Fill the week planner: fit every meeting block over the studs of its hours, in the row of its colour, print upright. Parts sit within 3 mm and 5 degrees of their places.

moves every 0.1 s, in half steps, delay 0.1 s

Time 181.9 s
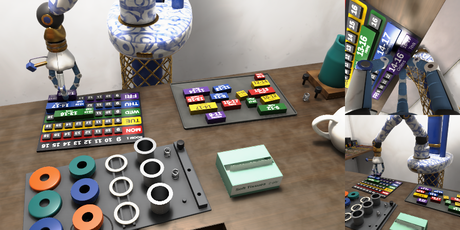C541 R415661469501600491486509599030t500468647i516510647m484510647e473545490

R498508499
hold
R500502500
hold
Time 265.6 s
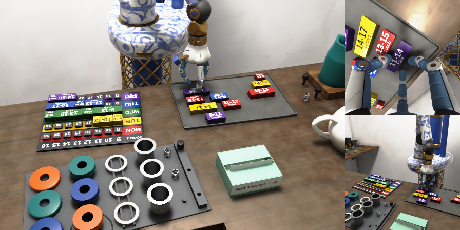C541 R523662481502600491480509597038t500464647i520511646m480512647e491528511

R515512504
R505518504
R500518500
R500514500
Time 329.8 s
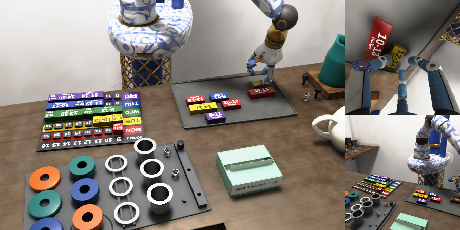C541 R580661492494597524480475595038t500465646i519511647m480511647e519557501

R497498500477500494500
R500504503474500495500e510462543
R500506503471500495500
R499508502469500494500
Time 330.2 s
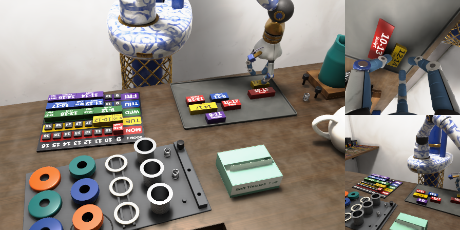C541 R580659492497599513480487597038t500464647i519511647m480511647e519550507

R499508502472500493500
R500506500484500495500
R500502500494500498500
R500500500
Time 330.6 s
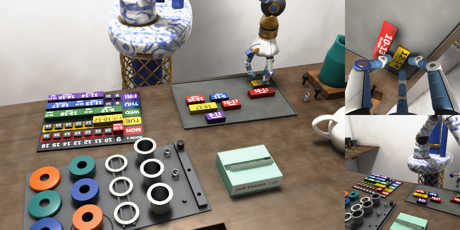C541 R581661492501600492480508598038t500464647i519511647m480511647e522545515

hold
hold
hold
R499506502500498500500
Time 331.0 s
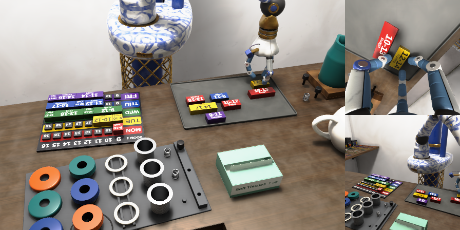C541 R581661491502600491480509598038t500464647i519511647m480511647e522545516

R499514504
R500516503
R500516500
R500512500
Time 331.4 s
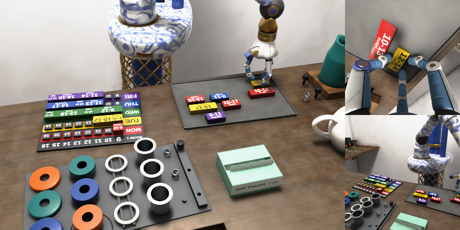C541 R581664492502600491479509597038t500464647i519511647m480511647e523546515

R500508500
hold
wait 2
Rt500504500i497498500m504498500
hold
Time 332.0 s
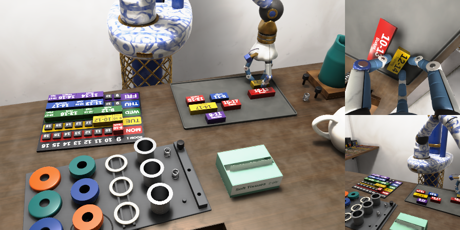C541 R581666492502600491479509597038t500464647i519511647m480511647e524547515

hold
Rt500503499i498499499m502499499
Rt500504499m502499498
Rt500505499i497498498m503498498
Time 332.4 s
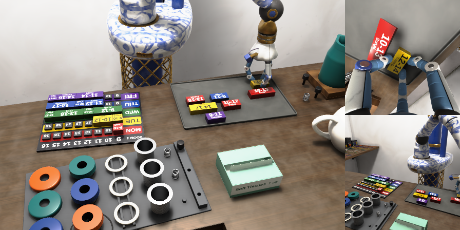C541 R581666492502600491479509597033t500467647i517510647m483510647e524547515

Rt500505499i497497498m503497498
Rt500506499
Ri498496498m502496498
hold
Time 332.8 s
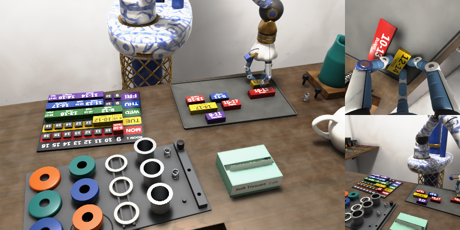C541 R581666492502600491479509597031t500468647i516510646m484510646e524547515

hold
R497488500
R497476500
R494464498500502500500
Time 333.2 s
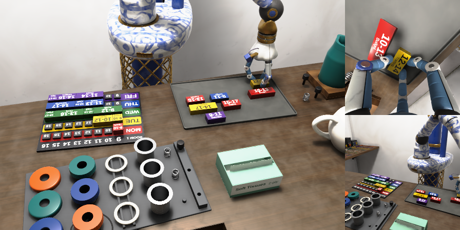C541 R581666492502600491479509597030t500468647i516510646m484510646e523546515

R486454489500510500500
R454454472502530501500
R421458451502552501500
R397470437500568500500
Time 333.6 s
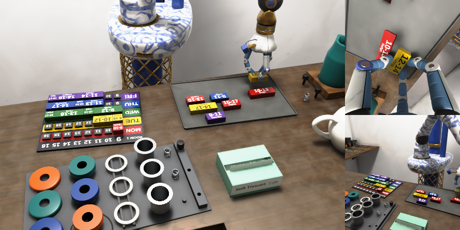C541 R575656489501600491490509599030t500468647i516510645m484510645e517540516

R382482431499578502500
R376490431500580503500
R375494433502580501500
R373496432502582501500
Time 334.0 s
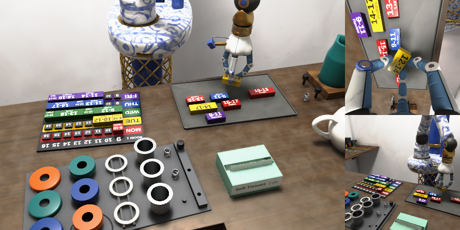C541 R553651477497600491538509592030t500468647i515510645m484510645e506532516

R374498434500582503500e469492488
R376500438500580503500
R373500442499580502500
R372498443499580502500
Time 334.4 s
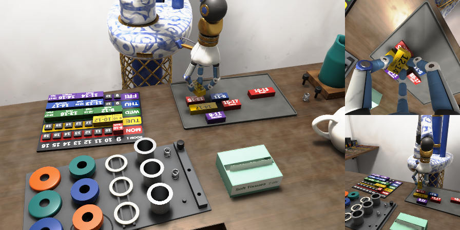C541 R521651462492600497589508545030t500468647i515510645m484510645e497530512

R371498445500582503500
R373500449500582503500
R374500450499580502500
R370500452500580500500
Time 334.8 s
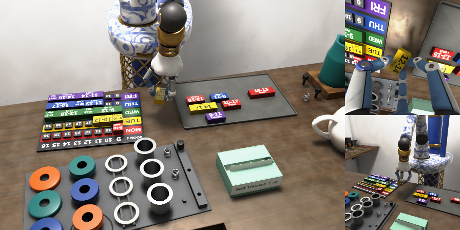C541 R492651450491600502598509483030t500468647i515510645m484510645e488532506

R369500454500580500500e464524462
R371504458499580502500
R373508462499580502500
R376516464499576502500
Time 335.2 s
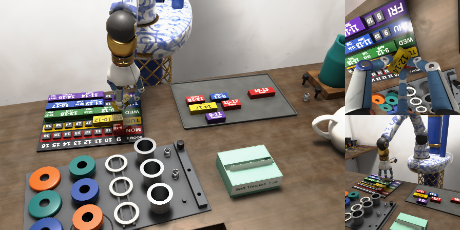C541 R466651442494600507575509434030t500468647i515510645m484510645e479537498

R387524470499568502500
R412526477499554502500
R437524484500538500500
R466518491500522500500
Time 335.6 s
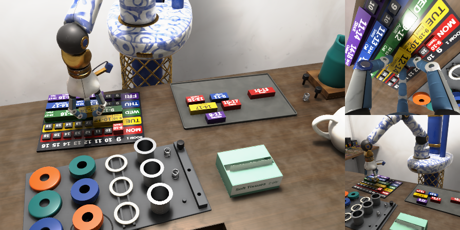C541 R438656435498600510524510403030t500468647i515510645m485510645e469546489

R485512496499510502500
R496506499
hold
R500502500
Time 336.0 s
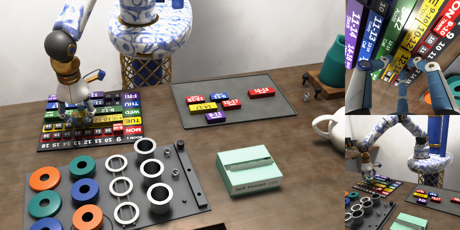C541 R433659434499600510514510401030t500468647i515510645m485510645e466550486

hold
hold
hold
hold
R502506501
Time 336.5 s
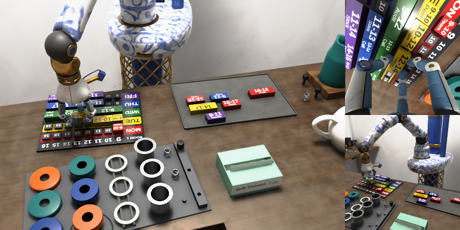C541 R433659434499600509514509401030t500468647i515510645m485510645e466550486

R502512501498500499500
R503514500
R503514502
R502512501
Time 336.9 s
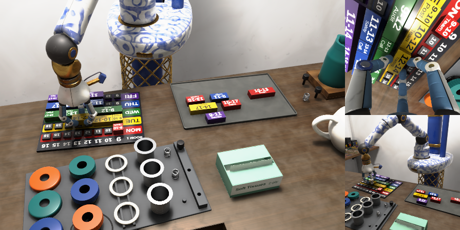C541 R434662434500600509514509401030t500468647i515510645m485510645e466551486

R500508500
R500504500
R500502500
R500502500
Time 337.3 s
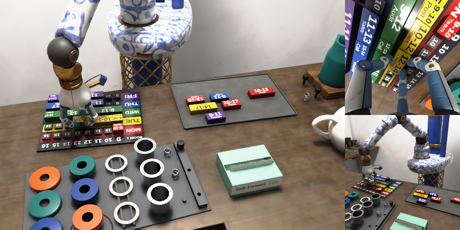C541 R434663434500600509514509401030t500468647i515510645m485510645e466552485

hold
hold
hold
Rt500494500i505503500m495503500
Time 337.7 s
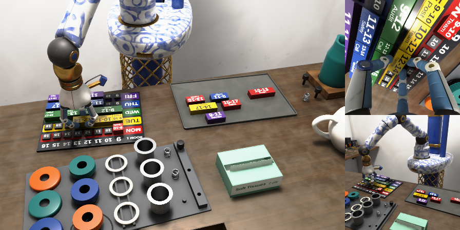C541 R434664434500600509514509401030t500468647i515510645m485510645e466552485

Rt500490499i506504499m494504499
Rt500488500
Rt500487500
Rt500489502i500499501m500499501
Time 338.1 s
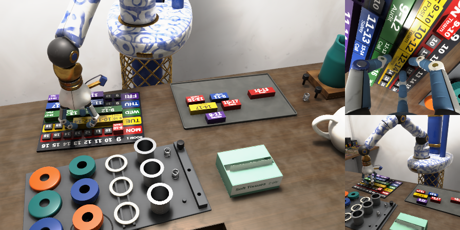C541 R434664434500600509514509401041t500464646i521513645m479513644e466552485

Rt500491503i498499501m502499501
Rt500494504i498498501m502498501
Rt500497504i498499500m502499500
Rt500498504
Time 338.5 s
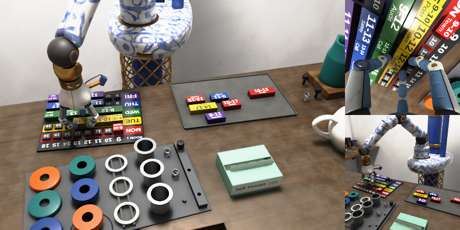C541 R434663433500600509514509401039t500464647i520512646m480512646e466552485

Rt500498502
Rt500497500
Rt500495497
R500500503t500493497
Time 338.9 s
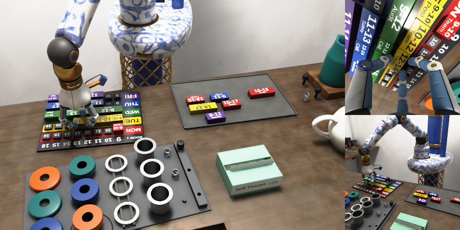C541 R434663434500600509514509401036t500467648i519512646m481512645e466552485

R499488502t500493497
R500474500499498502500t500493498
R506464502499494502500t500498500
R515460507500488500500t500503502i500500501m500500501
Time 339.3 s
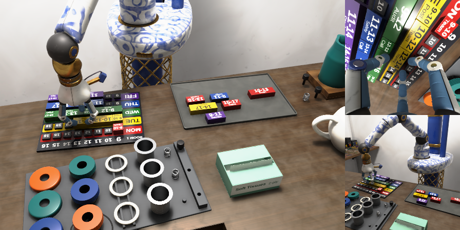C541 R434661434499600508515509401040t500460645i519512646m481512645e466550486

R539468515501468498500t500504502
R566480526501444498500t500504501i501500501m499500501e535464530
R587490535500426500500e543460536
R599496539502416501500
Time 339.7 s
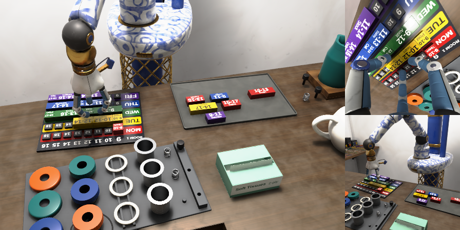C541 R445654438497600508546508411039t500464646i519512646m481512646e471543492

R603500540502412501500
R605500541500412500500
R604498543501412498500
R602500542501412498500
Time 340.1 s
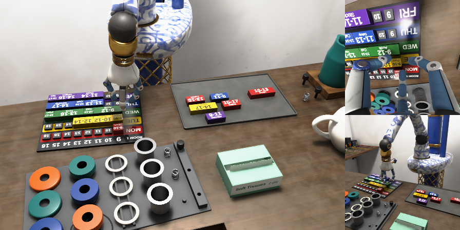C541 R468654446492600503591509460038t500464646i520512647m480512646e479535500

R602500542500412500500
R602498542500414500500
R602500542503414500500
R602500542503412500500
